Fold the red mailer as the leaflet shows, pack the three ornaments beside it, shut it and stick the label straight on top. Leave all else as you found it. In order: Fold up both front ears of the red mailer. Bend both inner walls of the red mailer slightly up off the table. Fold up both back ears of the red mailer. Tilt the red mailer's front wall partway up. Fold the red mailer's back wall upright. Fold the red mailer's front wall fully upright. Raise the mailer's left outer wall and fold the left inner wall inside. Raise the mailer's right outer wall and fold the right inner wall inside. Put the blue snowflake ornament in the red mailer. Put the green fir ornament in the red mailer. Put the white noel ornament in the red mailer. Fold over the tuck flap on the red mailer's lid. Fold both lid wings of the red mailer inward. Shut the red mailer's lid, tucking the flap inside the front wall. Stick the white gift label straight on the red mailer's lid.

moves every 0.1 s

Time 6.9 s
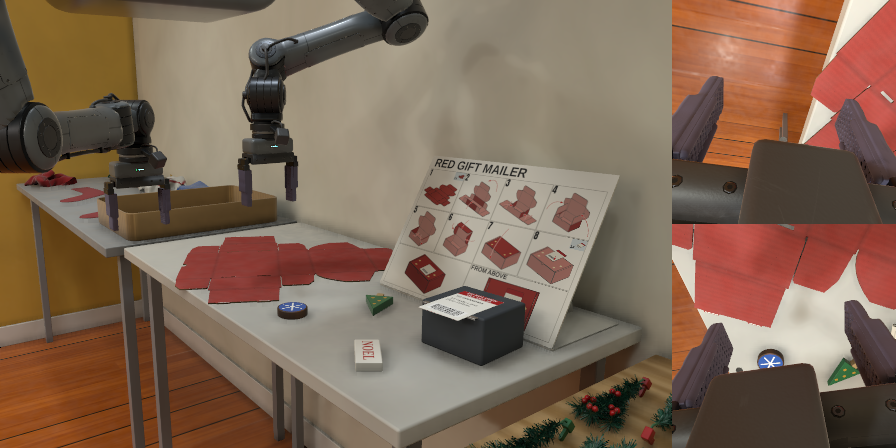C512 R467553557500600500581500558094e535458571 L401564551500600500582500557094e391512461

hold
R500497500 L500497500
R500491500e500491500 L500491500e500491500
R500483501e500482500 L500483500e500482500
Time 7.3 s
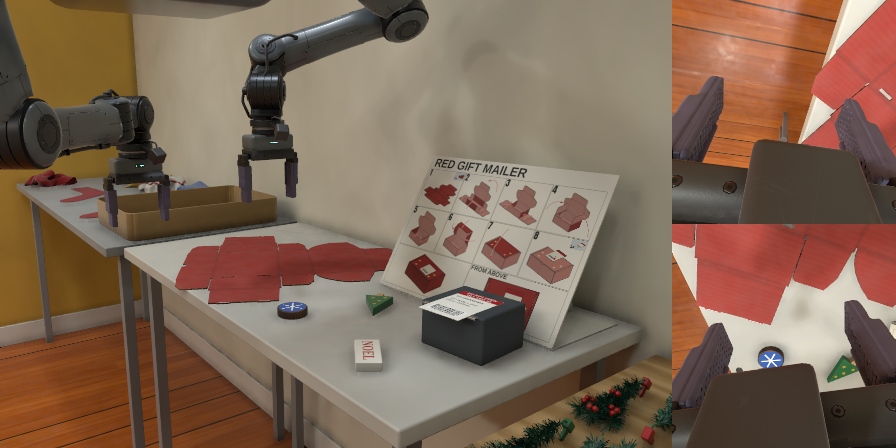C512 R467550557500600500581500558094e535457571 L401561551500600500582500557094e391511461

R500477501e500478500 L500477501e500478500
R500475500e500478500 L500475500e500479500
R500476499e500478500 L500476500e500479500
R500479500e500479500 L500479500e500479500
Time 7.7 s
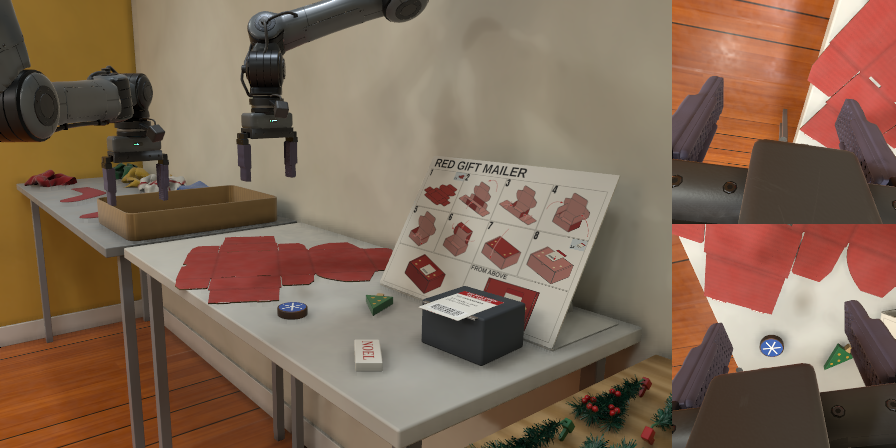C512 R467539557500600500581500558094e535447571 L401550551500600500582500557094e391502461

R500481500e500480500 L500481500e500479500
R500485500e499482500 L500485500e500480500
R500493499e499489500 L500492500e500487500
hold
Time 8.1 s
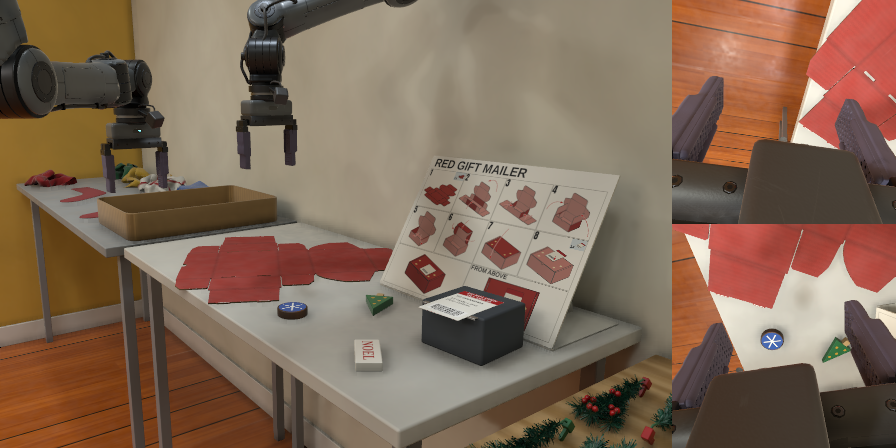C512 R467534557500600500581500558094e535440571 L401545551500600500582500558094e391494461

R500500500
hold
hold
hold
B501501497
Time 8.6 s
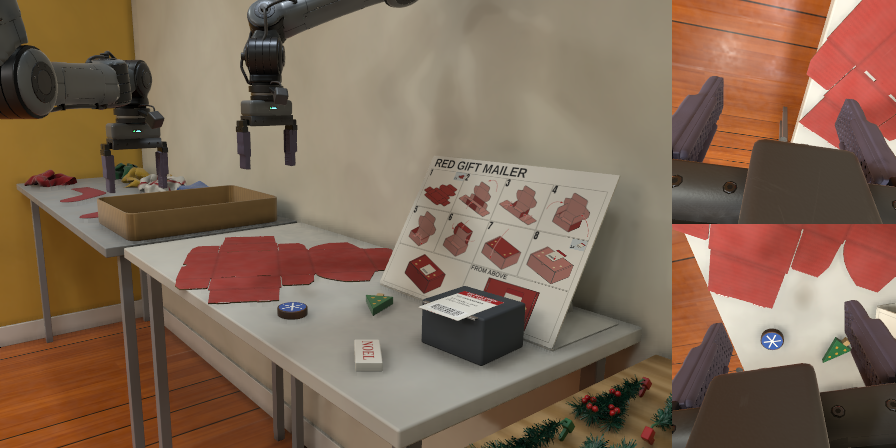C512 R467534557500600500581500558094e535440571 L401545551500600500582500557094e391494461

B503503492
L500500500 B505506485
B507508478
B509511472
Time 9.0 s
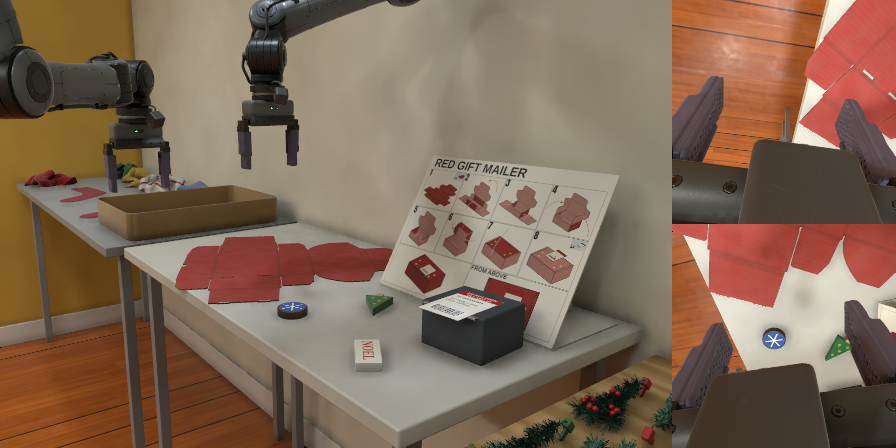C512 R468534556500600500584500554094e537440568 L402545553500600500584500554094e388494464

B512513466
B514515459
B516517453
B518519448
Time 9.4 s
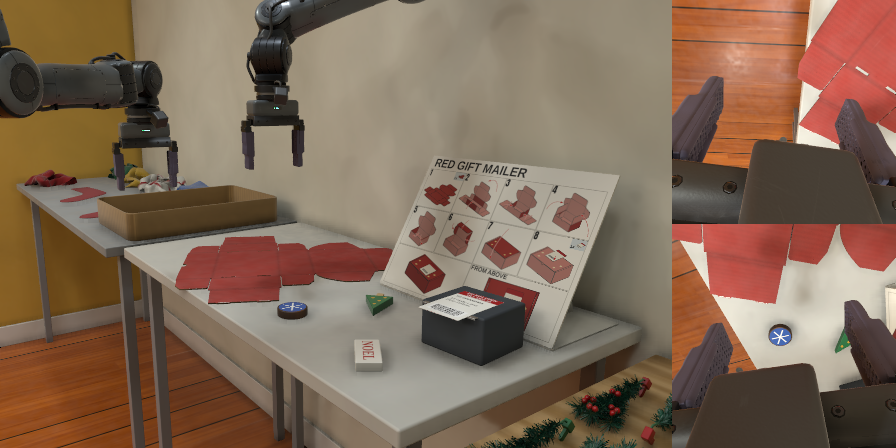C512 R471534554500600500590500544094e540440557 L405545558500600500590500543094e380494472

B520521443
B522523438
B524524434
B525525430
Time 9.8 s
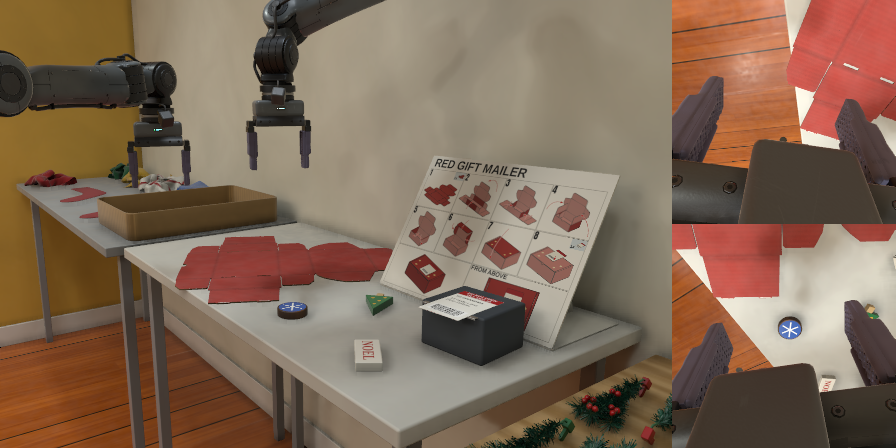C512 R474534550500600500597500526094e543440540 L410545566500600500597500525094e369494486

B526526427
B527527424
B528528422
B529529419
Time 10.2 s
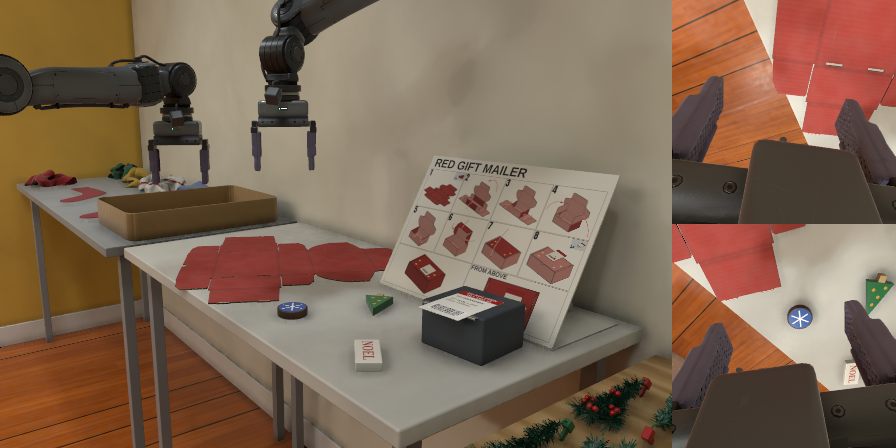C512 R477534545500600500600500506094e541440518 L417545574500600500600500505094e360494506

B529529418
B529529417
B530530417
B530530417
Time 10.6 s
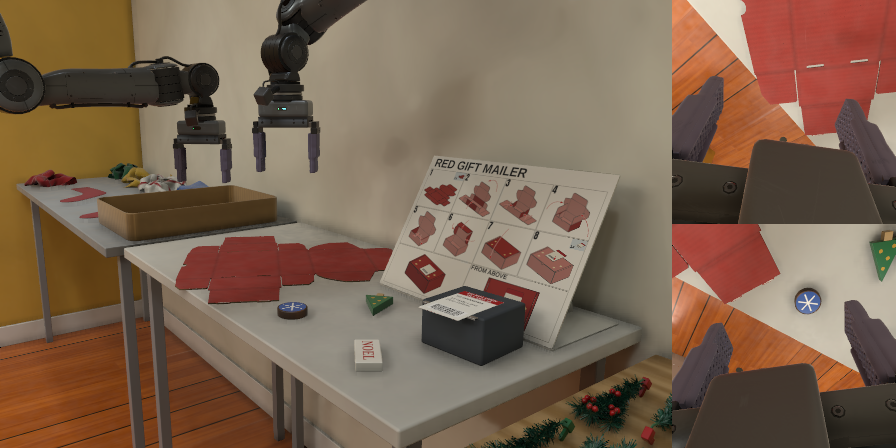C512 R479534537500600500598500481094e534440495 L429545581500600500598500480094e356494530

B529529418
B529528419
B528528422
B527527424
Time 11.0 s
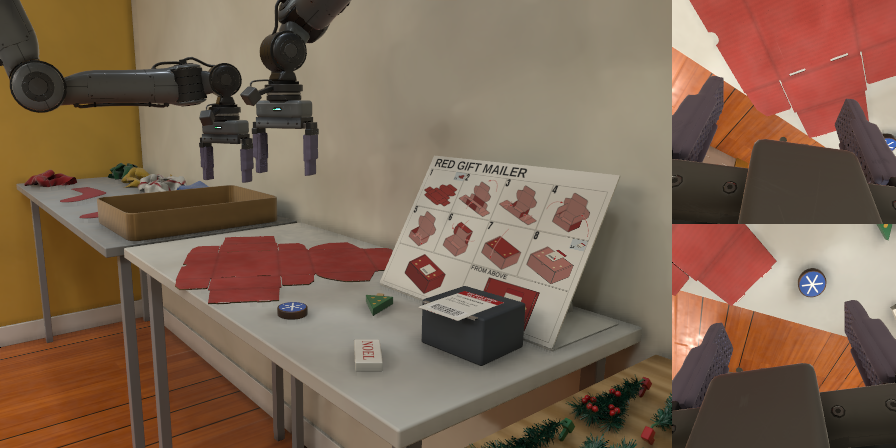C512 R478534529500600500589500454094e522440476 L442545585500600500589500454094e358494553

B526526427
B524525431
B523524435
B521522439
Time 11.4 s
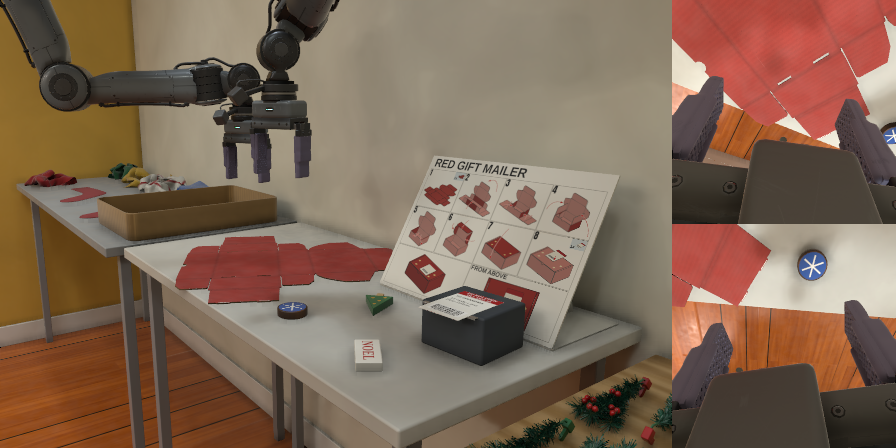C512 R477534524500600500578500438094e508440462 L452545585500600501578500437094e364494573

B520520443
B518519449
B516517455
B513515460
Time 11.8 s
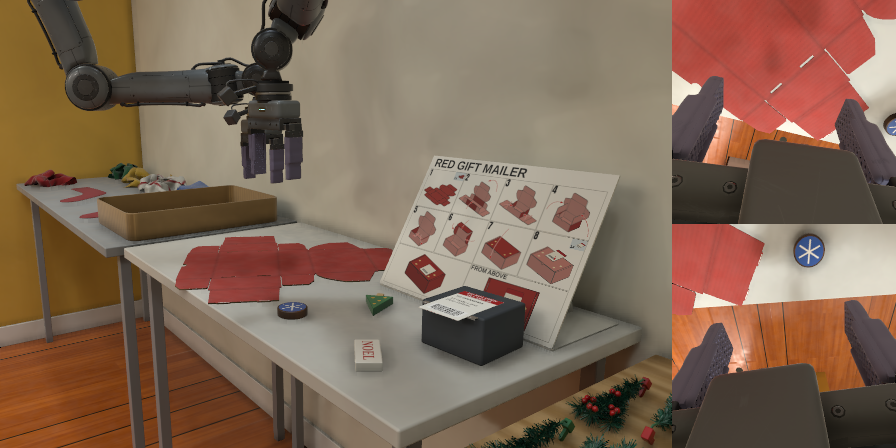C512 R475534520500600500567500426094e495440453 L461545584500600501566500425094e371494586

B511512466
B509510473
B507508480
B505505486
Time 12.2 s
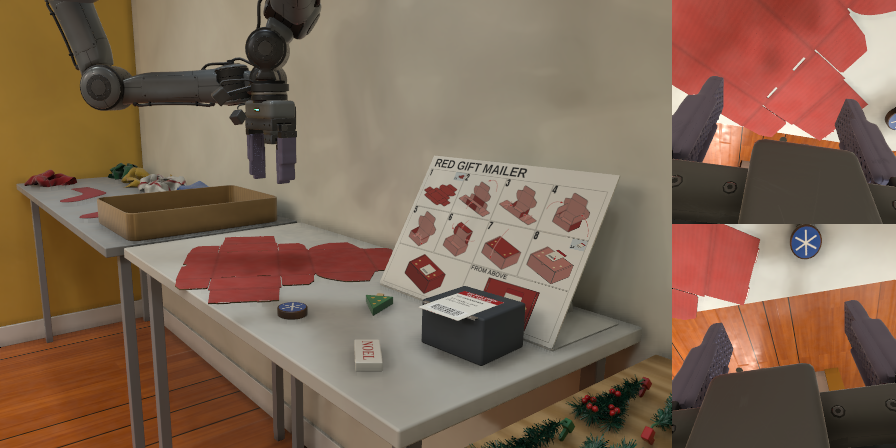C512 R473534517500600500559500419094e488440450 L466545583500600500558500419094e376494593

B503503492
hold
hold
hold
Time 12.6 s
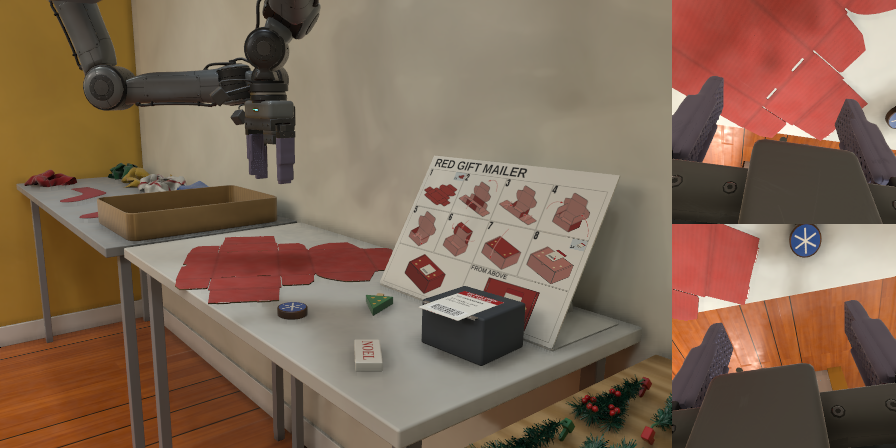C512 R473534517500600500558500418094e487440449 L467545583500600500557500418094e377494594

hold
hold
R494505504500502500494 L494504508500502500494
R488511508500504500481 L486509517500504500481
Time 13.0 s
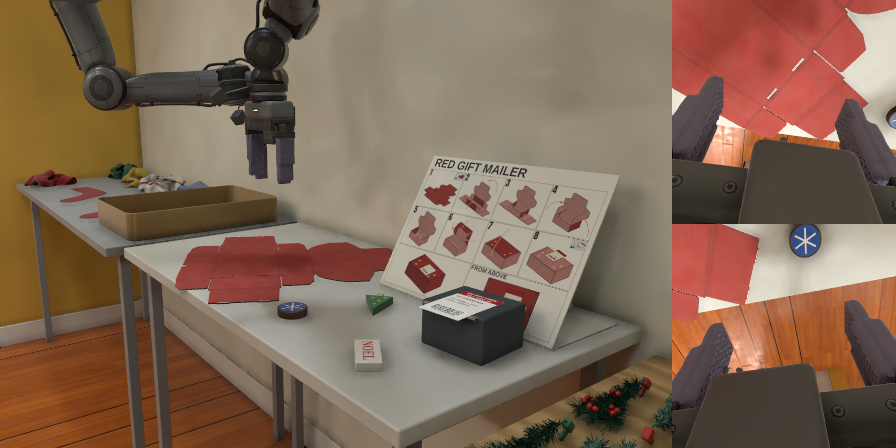C512 R473534517500600500557500418094e487441450 L466545583500600500557500418094e376494594

R480518513500506500500 L477514527500506500500
R476523516500508500469 L473517533500507500476
R472525517500508500500 L470518537500508500500
R473525517500508500467 L470518537500509500487
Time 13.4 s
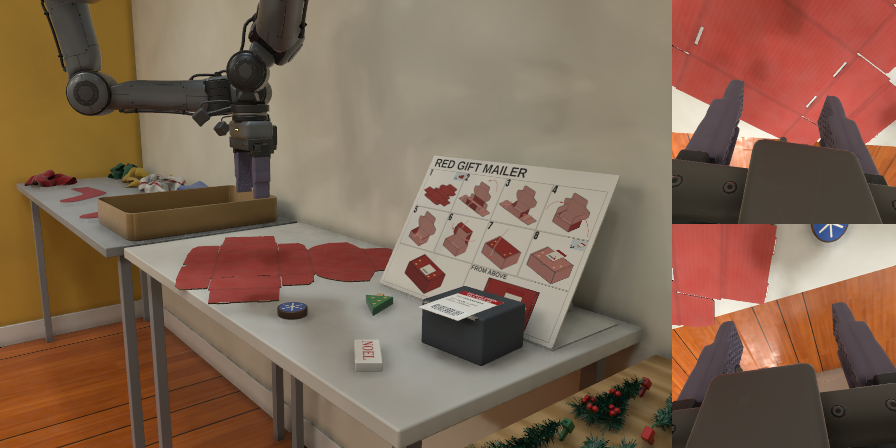C512 R464543523500600500549500413075e487452458 L456551595500600500549500413063e364497596

R473525517500509500500 L471518536500509500500
R473524518500509500484 L471519536500508500488
R473524518501508500500 L470519537500508500500
R474524517501508500487 L470519537500508500487
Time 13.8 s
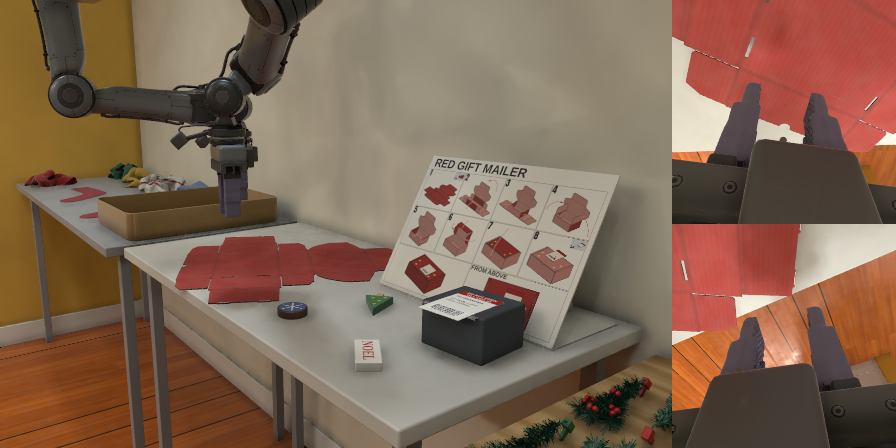C512 R450555532500600500535500406038e483464467 L441560614500600500535500406038e353498597

R474524516500509500500e489523521 L470518536501508500500
R474524517500509500488e487523521 L471518536501509500488
R474525518500508500500e478526514 L471518536500509500500
R474525517500508500487e469528507 L470518536500508500487
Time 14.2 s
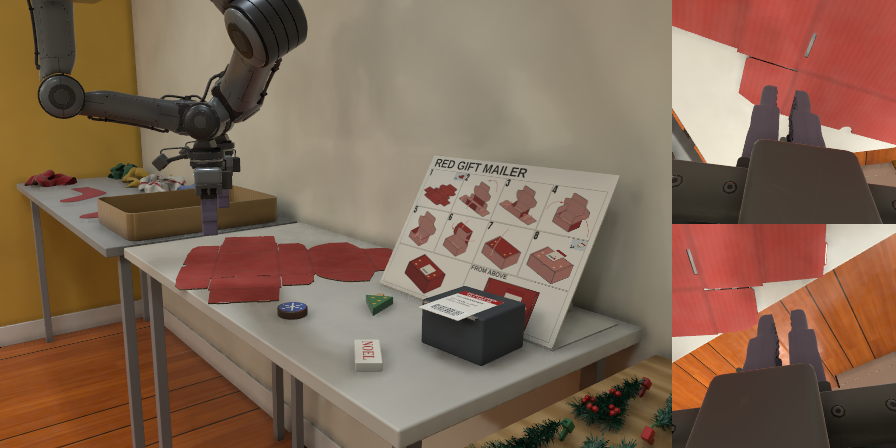C512 R439566539500600500523500403013e476475475 L428568630500600500522500402013e346498598

R473524517501509500500e465527504 L469519536500508500500
R475522516501508500500e468523503 L473517534500508500500
R485513509500505500500e480513502 L484510521
R496504503 L495503507
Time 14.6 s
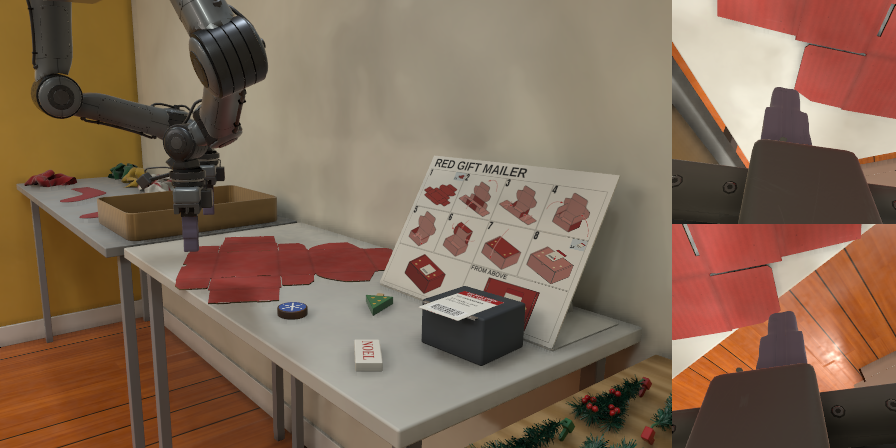C512 R428575545500600500512500401000e463485477 L417575643500600500512500401000e343498601

hold
hold
R500518499e495502496 L500518499
R501537497 L502537497
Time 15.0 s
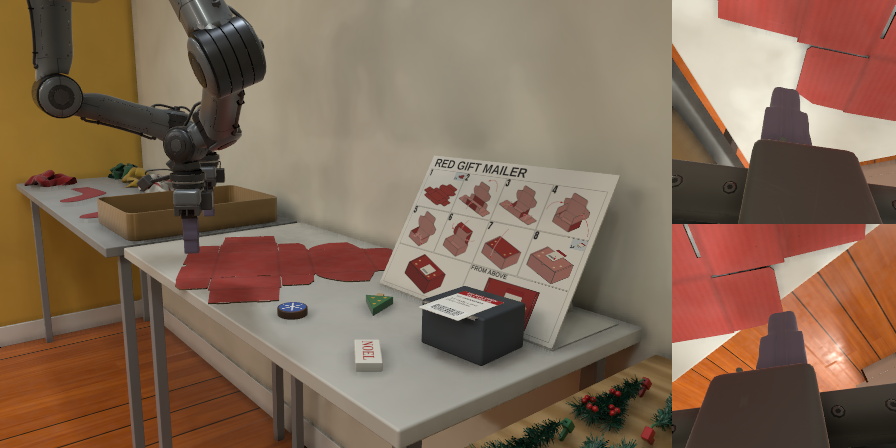C512 R429579545500600500512500401000e462485476 L417579643500600500512500401000e342497603

R500544495 L501543496
R502540497 L501540497501500500500
R501527498 L500527499
R500513499 L500513499
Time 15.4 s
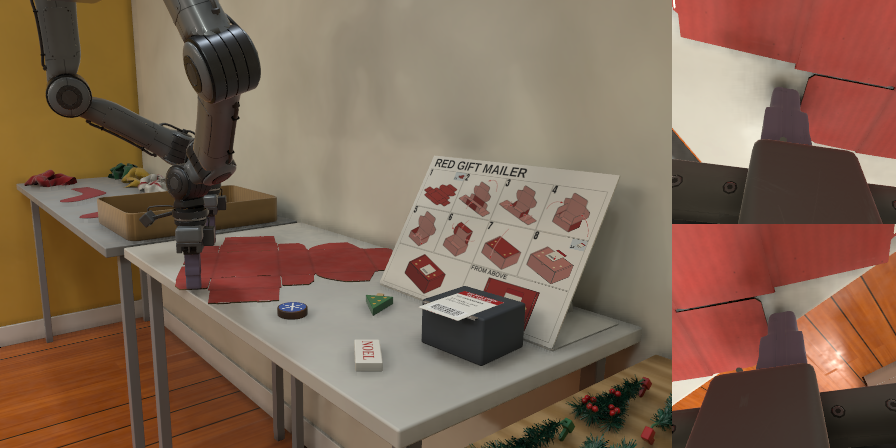C512 R429595543500600500512500401000e460487480 L417595642500600500512500401000e346497610

R500505504 L501505496
R500501507 L502501493
R500500505 L501500494
R499499501 L500499497
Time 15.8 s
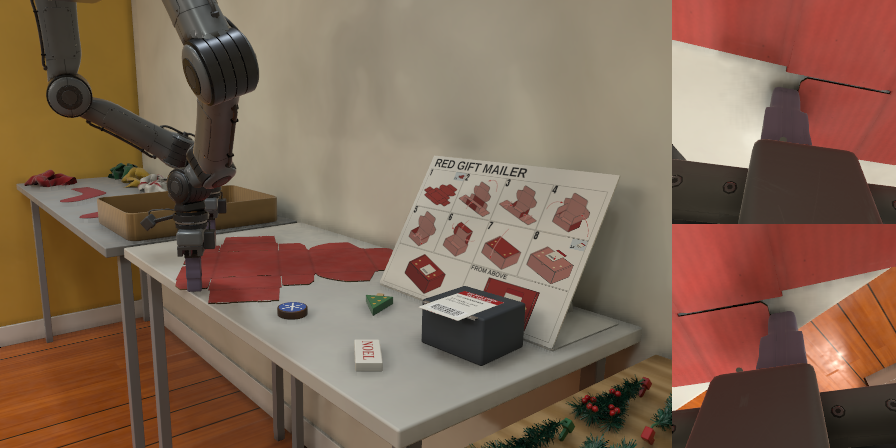C512 R429596545500600500512500401000e459488482 L418596640500600501512501401000e346497610

R499495502 L500495497
R499489503 L500490497
R500486505501500500500e504498498 L500487496
R499484507e504498500 L501485494
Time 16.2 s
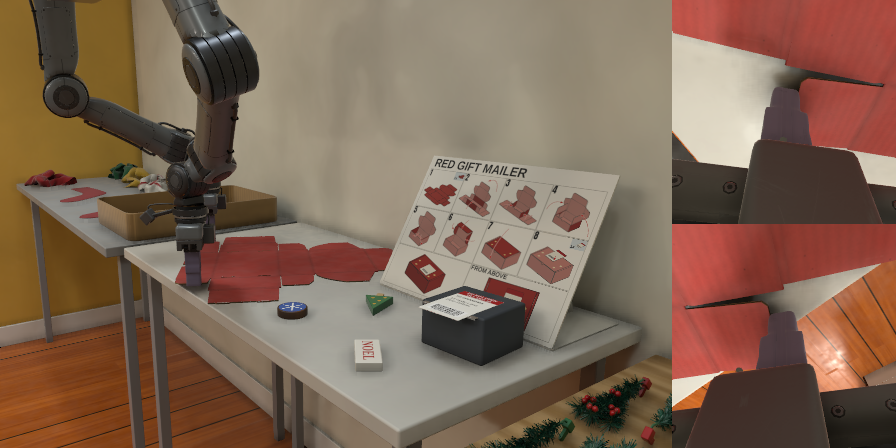C512 R429593545500600500512500401000e460487480 L418593640500600501512501401000e344497608

R499482510 L502483491
R499481512 L501482488
R498482515 L501483484
R498484515 L502485485
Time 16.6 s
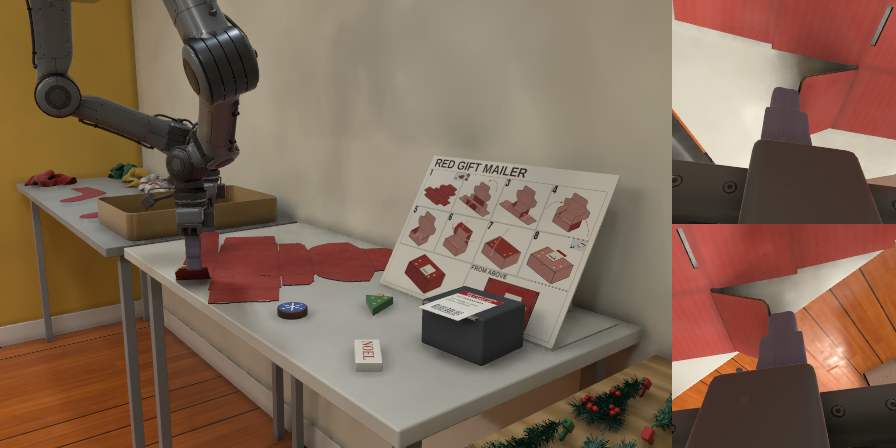C512 R429585549500600499512499401000e459488481 L418585636500600501512501401000e341497605

R500493498 L500494502
R502506479 L498507520
R502525479e508494493 L498525520499500500500
R501538491e503501509 L499537509
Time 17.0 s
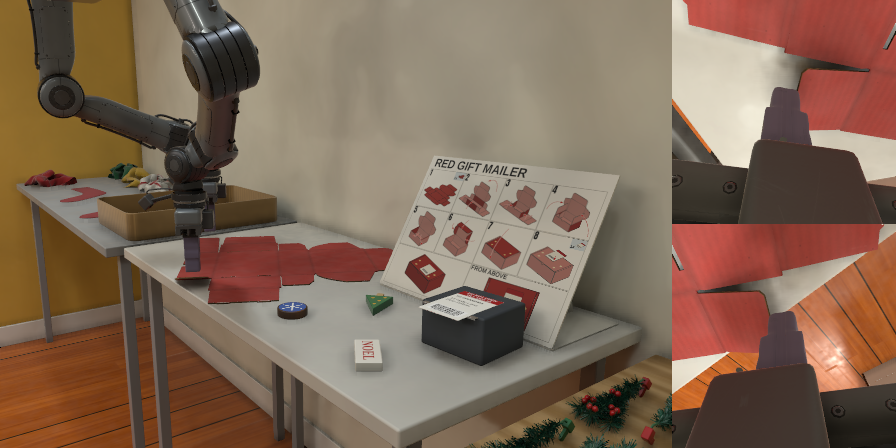C512 R429588544500600500512500401000e460486478 L418588640500600500512500401000e344497607

R500528502 L499527501
R499509506 L500509494
R499493506 L501494493
R500485505 L501486494
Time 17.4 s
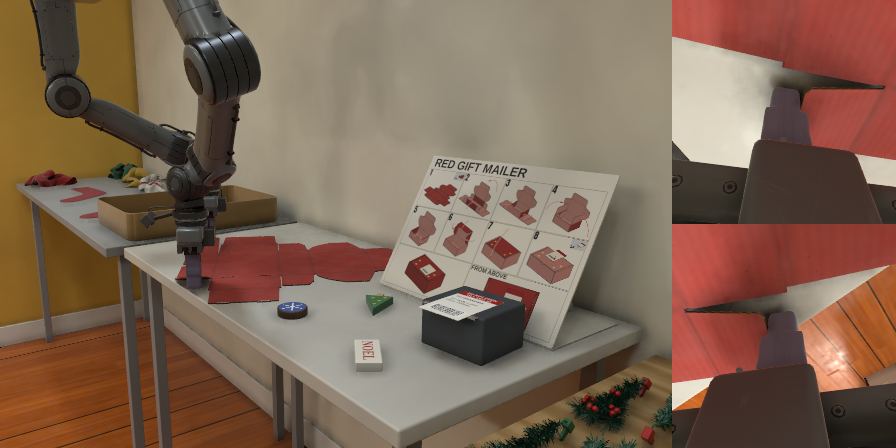C512 R429594546500600500512500401000e460488481 L418594639500600500512500401000e345497608

R499482506 L501482494
R499483508 L501483492
R499483511 L501483488
R498483516 L502483484
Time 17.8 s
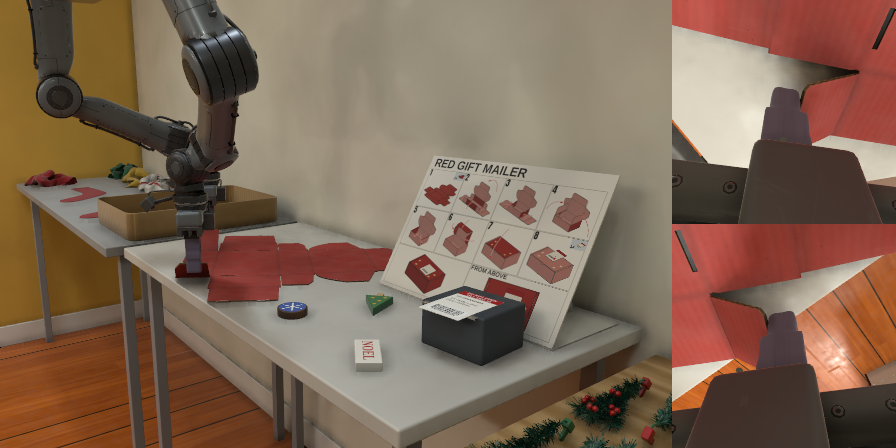C512 R429586550500600500512500401000e459488481 L418586635500600500512500401000e342497604

R497486523e494506516 L502486478
R496490528e492507523 L503490473
R497497532e491507527 L504498469
R496504532e491506530 L504505468
